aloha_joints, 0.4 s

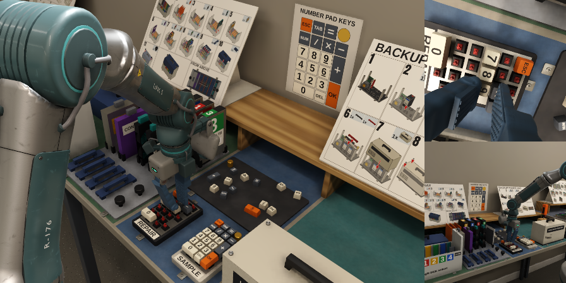R joints -31 22 112 -1 45 117, 457 251 51, 3 0 -100, 100 9 3, 18. Torso joints 41. Base. Camera 72 -344 699, 52 64 -57, 78 -63 0
[-0.540, 0.381, 1.946, -0.023, 0.787, 2.038, 0.20, 0.041, 0.000, 0.000, 0.000]

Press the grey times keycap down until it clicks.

[-0.537, 0.411, 1.950, -0.018, 0.760, 2.031, 0.20, 0.041, 0.000, 0.000, 0.000]
